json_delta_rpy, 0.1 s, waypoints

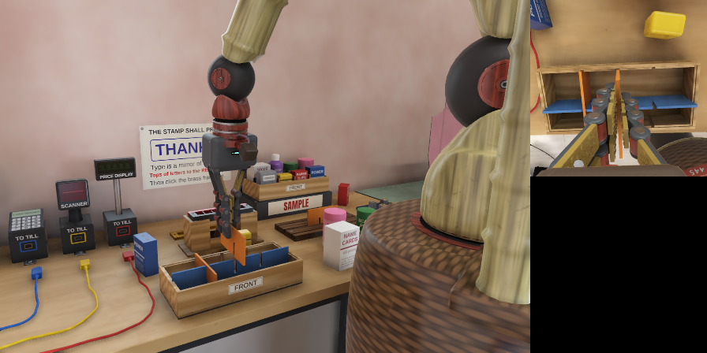R 446 90 922, 8 -3 -100, -32 -95 0, 3. Camera -69 573 1179, 64 -74 -22, -75 -66 1

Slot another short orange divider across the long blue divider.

{"arm": {"position": {"x": -0.1, "y": -1.4, "z": -4.8}, "rotation": {"roll": -0.2, "pitch": 0.1, "yaw": -0.4}, "grip": 0.00}}
